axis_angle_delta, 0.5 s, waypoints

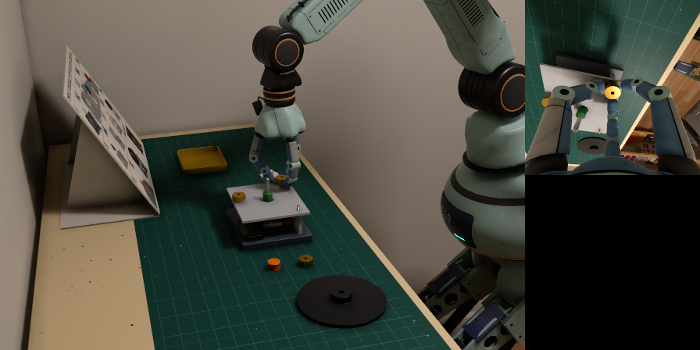R 465 91 78, -1 0 -100, -96 28 1, 29, tips 0 -22 146, 20 11 147, -19 11 147. Base. Camera 779 1306 621, -20 -90 -40, -97 23 -3

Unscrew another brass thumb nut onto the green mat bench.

position: 0.0 0.0 0.1; rotation: -0.01 0.00 -1.00 67.3; gripper: 3.0; thumb: 0.0 0.0 0.0; index: 0.0 0.1 0.0; middle: -0.1 0.0 0.0
